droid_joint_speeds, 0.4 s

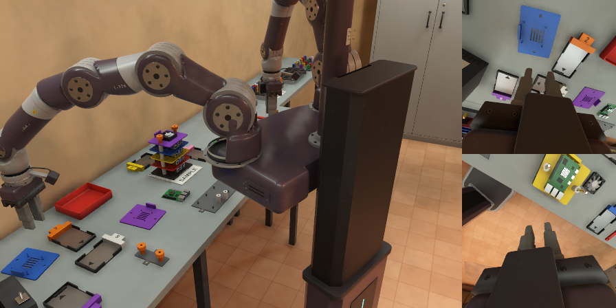R joints 18 20 33 102 0 24 -78, 391 -291 1068, 0 0 -100, 87 -50 0, 21. L joints 43 58 29 42 0 51 -10, 445 552 998, 0 -1 -100, 55 -84 0, 26. Torso joints 886. Base. Camera -513 692 1604, 67 -58 -47, -67 -74 -4

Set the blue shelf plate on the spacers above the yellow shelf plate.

[0.02, 0.01, 0.00, -0.01, 0.01, 0.00, -0.03, 0.78, -0.01, -0.03, 0.02, 0.02, 0.00, -0.01, 0.01, 0.72, 0.000, -0.009, 0.172, 0.005]
